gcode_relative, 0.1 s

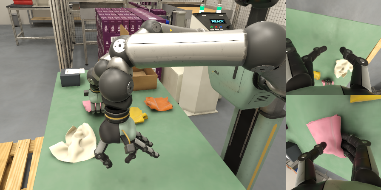R 663 -222 32, -1 -46 -89, 2 89 -46, 36, tips 0 -28 145, 23 26 146, 0 26 146, -23 26 146. L 642 274 149, -1 0 -100, 100 8 -1, 34, tips 0 27 145, 23 -103 129, 0 -25 146, -23 -103 129. Base. Camera 708 689 587, -26 -84 -48, -96 27 4

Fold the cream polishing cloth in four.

T1 G91 G1 X0.8 Y2.5 Z0.0 A1.3 B0.3 C0.2 S36.1
T2 G91 G1 X0.0 Y0.0 Z0.0 A0.0 B0.0 C0.0 S34.5
